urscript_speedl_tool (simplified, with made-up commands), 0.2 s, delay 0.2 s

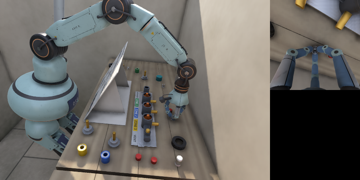R 229 498 582, 0 100 0, 13 0 99, 14, tips 0 -15 146, 13 7 145, -12 7 145. Base. Camera 521, 4 53 85, 100 -8 0

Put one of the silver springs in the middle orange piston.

speedl(in_tool([0.117, 0.001, -0.110, 0.00, 0.00, 0.00]), a=5)
rq_move(255)
set_thumb([0.000, 0.000, 0.000])
set_index([-0.007, -0.007, -0.004])
set_middle([0.000, 0.000, 0.000])
set_base([0.000, 0.000, 0.00])
